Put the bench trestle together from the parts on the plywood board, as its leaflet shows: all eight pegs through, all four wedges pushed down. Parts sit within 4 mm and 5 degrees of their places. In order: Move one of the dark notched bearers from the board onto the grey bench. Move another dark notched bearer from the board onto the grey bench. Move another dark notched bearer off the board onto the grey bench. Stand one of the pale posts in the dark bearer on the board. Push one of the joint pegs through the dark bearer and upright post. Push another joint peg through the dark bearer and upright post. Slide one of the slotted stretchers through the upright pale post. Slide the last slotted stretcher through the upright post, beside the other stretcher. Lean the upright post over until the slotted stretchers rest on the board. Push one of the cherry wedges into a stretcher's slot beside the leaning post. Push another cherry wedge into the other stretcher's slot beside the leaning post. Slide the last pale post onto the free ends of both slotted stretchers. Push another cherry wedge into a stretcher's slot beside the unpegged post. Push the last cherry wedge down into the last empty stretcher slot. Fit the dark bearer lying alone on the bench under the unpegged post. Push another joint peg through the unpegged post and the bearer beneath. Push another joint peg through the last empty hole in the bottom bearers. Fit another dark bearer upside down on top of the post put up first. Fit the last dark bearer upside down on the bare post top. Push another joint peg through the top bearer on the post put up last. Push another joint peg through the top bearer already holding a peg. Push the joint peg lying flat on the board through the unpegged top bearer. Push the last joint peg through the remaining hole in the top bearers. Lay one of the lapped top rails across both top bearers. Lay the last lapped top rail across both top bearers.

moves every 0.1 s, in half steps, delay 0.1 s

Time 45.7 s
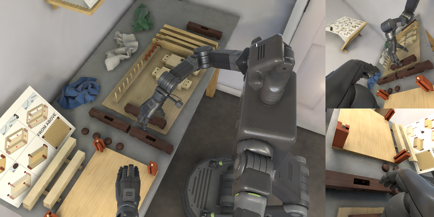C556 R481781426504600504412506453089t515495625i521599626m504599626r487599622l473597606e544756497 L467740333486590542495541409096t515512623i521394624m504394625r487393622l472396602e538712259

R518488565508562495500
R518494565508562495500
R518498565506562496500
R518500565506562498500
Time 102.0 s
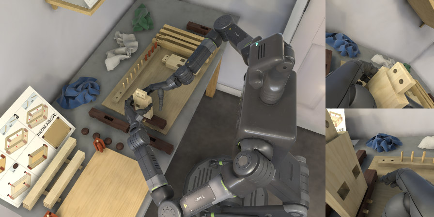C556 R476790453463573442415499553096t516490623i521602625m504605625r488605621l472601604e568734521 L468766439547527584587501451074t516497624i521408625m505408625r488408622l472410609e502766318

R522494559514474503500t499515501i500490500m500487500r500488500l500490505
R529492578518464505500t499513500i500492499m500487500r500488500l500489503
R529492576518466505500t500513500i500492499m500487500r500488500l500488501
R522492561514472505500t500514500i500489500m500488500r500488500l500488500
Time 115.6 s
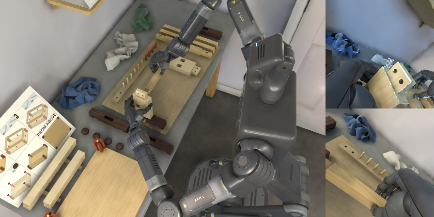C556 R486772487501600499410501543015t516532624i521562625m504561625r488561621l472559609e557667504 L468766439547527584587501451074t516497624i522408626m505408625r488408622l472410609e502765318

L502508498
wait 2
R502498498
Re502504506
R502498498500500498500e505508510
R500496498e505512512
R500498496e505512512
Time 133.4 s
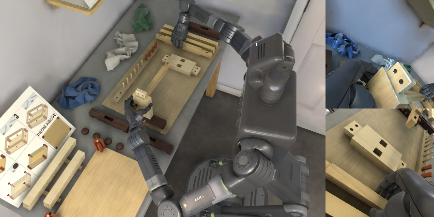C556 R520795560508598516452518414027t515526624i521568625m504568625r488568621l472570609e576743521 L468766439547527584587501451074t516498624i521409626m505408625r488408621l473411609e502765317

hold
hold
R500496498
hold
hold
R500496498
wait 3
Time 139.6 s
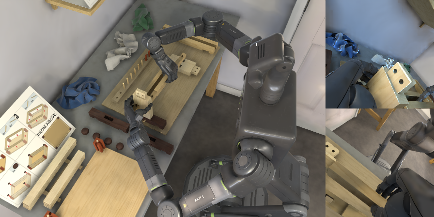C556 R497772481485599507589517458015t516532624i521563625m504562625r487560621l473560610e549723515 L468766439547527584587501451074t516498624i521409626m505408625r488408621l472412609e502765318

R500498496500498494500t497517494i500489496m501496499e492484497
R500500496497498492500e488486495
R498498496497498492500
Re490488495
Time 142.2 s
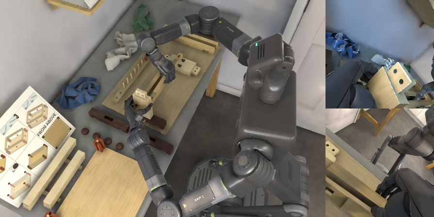C556 R495772480490599505591511459015t515532624i521562625m504562626r488560621l473560610e545716513 L468766439547527584587501451074t516498624i521409626m505408625r488408621l472412609e501765318

R497498488
R495498486
R500496498500500500500
R498496502
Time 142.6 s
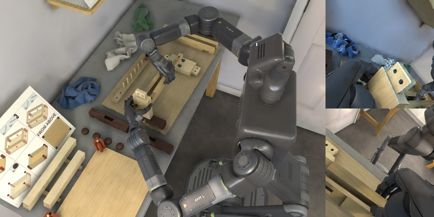C556 R495772480491599505591510459015t516532624i521562625m505562626r488560621l473560610e544716513 L468766439547527584587500451074t516498624i521409626m505408625r488408621l472412609e501765317

L504508500
R500498498
hold
hold
R500496502498500502500
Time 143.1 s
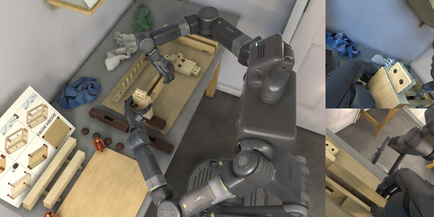C556 R495772480491599505591510459015t516532624i521562625m505562626r488560621l473560610e544716513 L468766439547527584587501451074t516498624i521409626m505408625r488408621l472412609e501765317

R502496504 Lt497467497i499517500r499506501l500499500
R504498506
R504498506
Lr500505500l500501500
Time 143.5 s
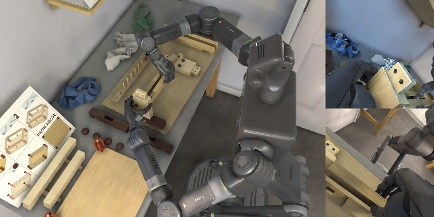C556 R495772481490599504591511459015t516532624i521562625m504562626r488560621l473560610e545716514 L468766439547527584587501451074t516498624i521409626m505408625r488408622l472411609e501765318

R502496502
hold
hold
L504506498
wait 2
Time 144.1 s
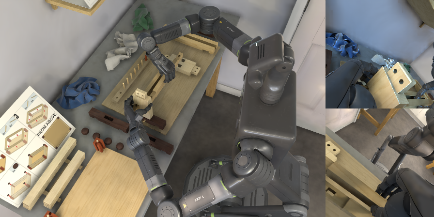C556 R495772482490599504591511459015t516532624i521562625m504562626r488560621l473560610e546716514 L468766439547527584587501451074t516498624i521409626m505408625r488408622l472412609e501765317

R504498498502500500500
R504498496
R506500494 L502508498
R506500494502500500500
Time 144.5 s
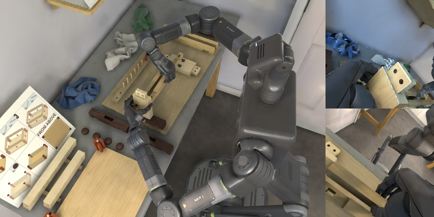C556 R495773481490599505591511459015t516532624i521562625m504562626r488560621l473560610e546716514 L468766439547527584587501451074t516498624i521409626m505408625r488408622l472412609e501765317

R506500494
R504498496 L504506498
hold
L504508498
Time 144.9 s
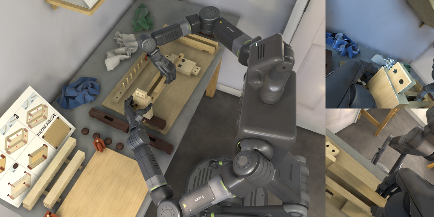C556 R496773481490599505591511459015t516532624i521562625m504562626r488560621l473560610e546716514 L468766439547527584587501451074t516498624i521409626m505408625r488408622l472412609e501765317

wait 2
L502506498
R502498498
hold
L504508498
R502496496
R499496492 L504506498
R497496490
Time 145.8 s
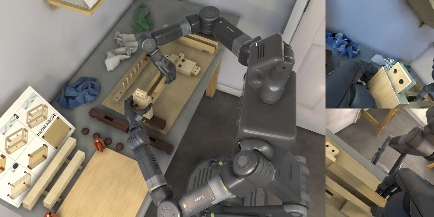C556 R496773480490599505591511459015t516532624i521562625m504562626r488560621l473560610e546716514 L468766439547527584587501451074t516498624i521409626m505408625r488408622l472412609e502765317

R497498490
R497498490
R497496488
R495496488
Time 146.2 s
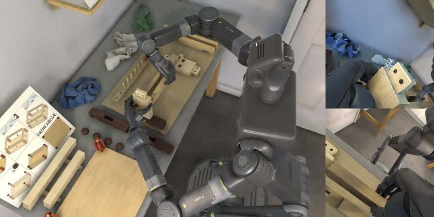C556 R495773479490599505591511459015t516532624i521562625m504562626r488560621l473560610e544717513 L468766439547527584587501451074t516498624i521409626m505408625r488408622l472412609e501765317

R495496486500502500500
R497498486
R499496486500502500500
R499496488500502500500
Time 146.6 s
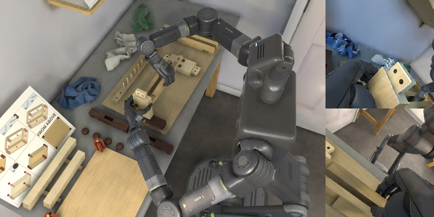C556 R494773476490599505590511459015t516532624i521562625m504562626r488560621l473560610e543717512 L468766439547527584587501451074t516498624i521409626m505408625r488408622l472412609e501765317

R497496488
R497498486500502500500
R497496486
R497496486
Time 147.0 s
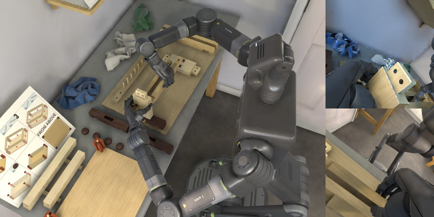C556 R494773474491599506590511457015t516532624i521562625m504562626r488560621l473560610e542717511 L468766439547527584587501451074t516498624i521409626m505408625r488408622l472412609e501765317

R497496488
R497498488
R495498488
R495496488
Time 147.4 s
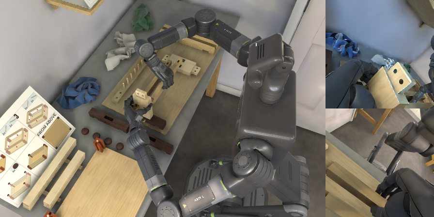C556 R493773472491599506590511457015t516532624i521562625m504562626r488560621l473560610e540717510 L468766439547527584587501451074t516498624i521409626m505408625r488408622l472412609e501765317

R495496488
R495496488
R495498488
R495498488
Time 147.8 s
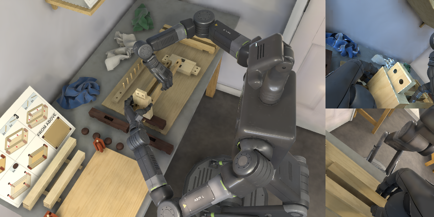C556 R492773470491599506590511457015t516532624i521562625m504562626r488560621l473560610e539717509 L468766439547527584587501451074t516498624i521409626m505408625r488408622l472412609e501765317

R495498488
R495496486
R497496488e494492494
R497496488
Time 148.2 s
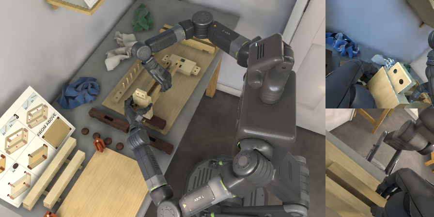C556 R490773468491599506590511457015t516532624i521562625m504562626r488560621l473560610e537717507 L468766439547527584587501451074t516498624i521409626m505408625r488408622l472412609e501765317

R495496490
R495498488
R495498490 L502508498
R497498492
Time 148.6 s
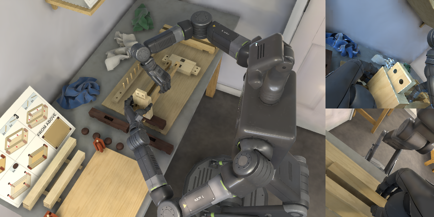C556 R489773466491599506590511457015t516532624i521562625m504562626r488560621l473560610e536717506 L468766439547527584587501451074t516498624i521409626m505408625r488408622l472412609e502765317

hold
L504506498
hold
Lr501505500l500499500
R502498498t498513496i500492498m500497499r501497499
Rt499504499i500497499m500499500r500499500 L504508500
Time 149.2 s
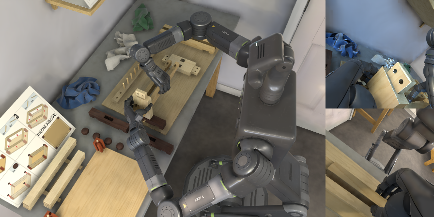C556 R489773465491599506590511457015t516532624i521562625m504562626r488560621l473560610e536717506 L468766439547527584587501451074t516498624i521409626m505408625r488408622l472411609e502765317

Rt500499500i500501500m500501500r500501500l500501500
Rt500499500i500501500m500501500r500501500l500502500
Rt500499500i500502500m500502500r500502500l500503500
Rt500498500i500502500m500503500r500503500l500503500
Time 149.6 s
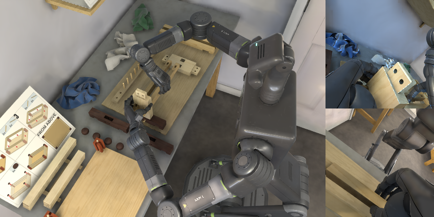C556 R489773465490599506590511457019t516530625i521564626m504564626r488562621l473562610e536717506 L468766439547527584587501451074t516498624i521409626m505408625r488408622l472411609e502765318

Rt500496500i500504500m500504500r500504500l500504500
Ri500503500m500504500r500504500
Rt499498500r500504500l500507500
hold
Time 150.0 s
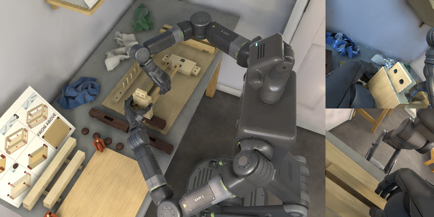C556 R489773465490599506590511457027t516526625i521568626m504568626r488567621l473567610e536717506 L468766439547527584587501451074t516498624i521409626m505408625r488408622l472411609e502765318

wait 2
Rm500499500
R502496498
R502490498
R502478500
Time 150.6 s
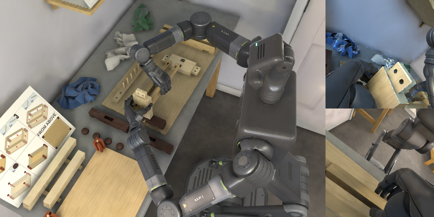C556 R489773465490599506590511457027t515526625i521568626m504568626r488568621l473571610e536717506 L468766439547527584587501451074t516498624i521409626m505408625r488408622l472411609e502765318

R500464500
R500452500
R500446498 L504506500496500502500
R502456498e498472498 L506506504492500505500
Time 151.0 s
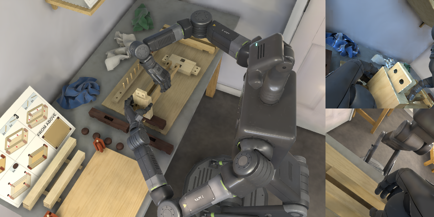C556 R489765465490599505590511457027t515526625i521568626m504568626r488568621l473571610e536714506 L468766439547527584587501451074t516498624i521409626m505408625r488408622l472411609e501765318

R502468498e498472498 L509504509490500505500
L511504513488500505500
L513504515486500507500
L513504515485500509500
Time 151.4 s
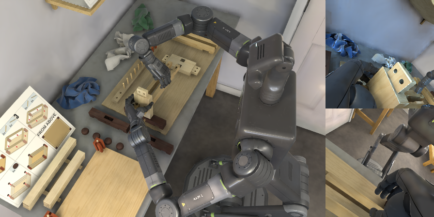C556 R489760465490599506590511457027t515526625i521568626m504568626r488568621l473571610e536710506 L469766442546533582587501451074t516498624i522409626m505408625r489408622l472411609e499763319

L513504515485500509500
L513506515484500507500e487486517
L513506515484500507500
L511506513484500507500
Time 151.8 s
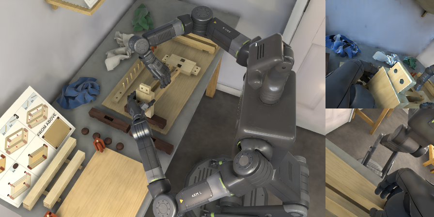C556 R489760465490599506590511457027t515526625i521568626m504568626r488568621l473571610e536710506 L471766445544543579587501451074t516497624i522408626m505408625r489408622l472411609e497760323

L511506511486500507500
L509506509488500507500
L509508507490500505500
L506508506490500505500
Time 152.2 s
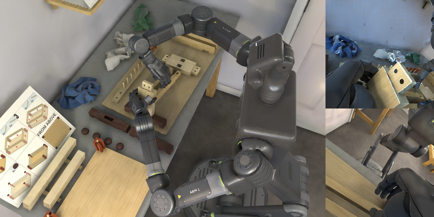C556 R489761466490599506590511457027t515526625i521568626m504568626r488568621l473571610e536710506 L473766448542551575587501451074t516497624i521408626m505408625r489408622l472411609e495759326

L504506502
L504508500494500502500
L504508500
hold
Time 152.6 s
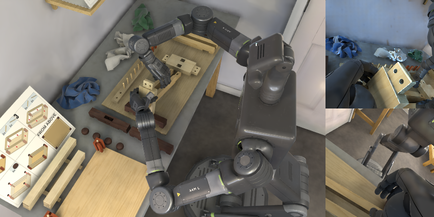C556 R489760465490599506590511457027t515526625i521568626m504568626r488568621l473571610e536710506 L473766449541555573587501451074t516497624i521408626m505408625r489408622l472411609e495759328

hold
hold
L502498498500500500500
hold
hold
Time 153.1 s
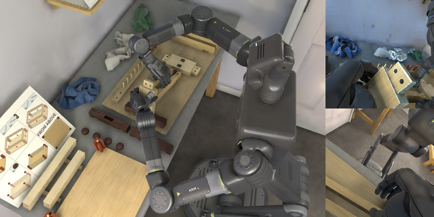C556 R489760465490599506590511457027t515526625i521568626m504568626r488568621l473571610e536710506 L474766450541555573587501451074t516497624i521408626m505408625r488408622l472411609e495759328

R502496498
L502498498
hold
hold
hold
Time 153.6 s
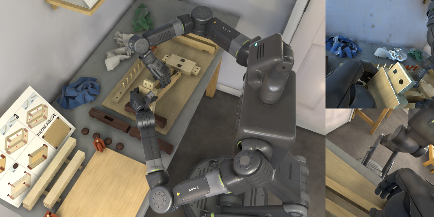C556 R489760465490599506590511457027t515526625i521568626m504568626r488568621l473571610e536710506 L474766450541555573587500451074t515497624i521408626m504408625r488408622l472411609e495759328

R502496498 Lt498469497i500516500m500509500l500501501
R502484498 Lt498485500i500508500m500504500r500502500
R502470498e500478498 Lt500501500i499500500m501500500r500499500l500500499
R500460498e500466496 Li500499500m500499500l500499500
R502462498e500468496 Lt500501500i500498500m500498500r500498500l500498499
